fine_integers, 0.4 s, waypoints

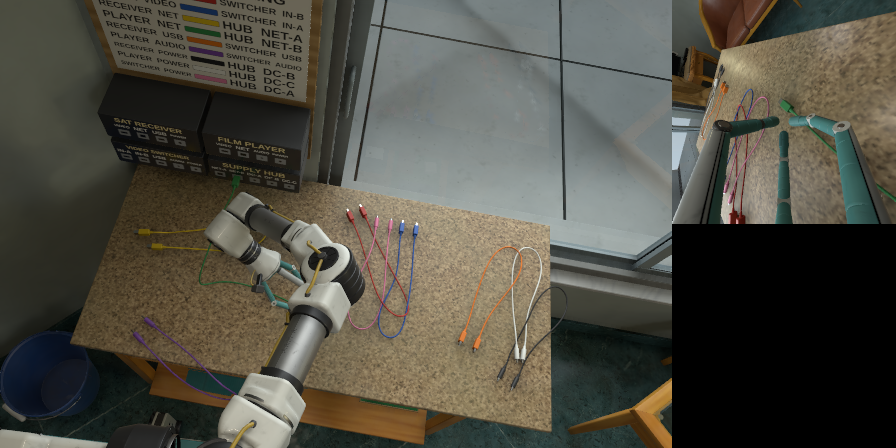R 469 -290 57, -23 -71 -67, 22 63 -74, 17, tips 0 -15 199, 13 8 199, -13 7 200. Base. Camera 14 -292 1419, 45 -3 -89, 11 -99 8
46898,-28987,5665,-4595,-27230,12175,1701,0,-1480,19932,1282,788,19894,-1292,736,19957,0,0,0

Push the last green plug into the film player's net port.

46528,-29306,5200,-4626,-27220,12149,1729,0,-1484,19929,1315,774,19889,-1288,712,19899,12,7,2
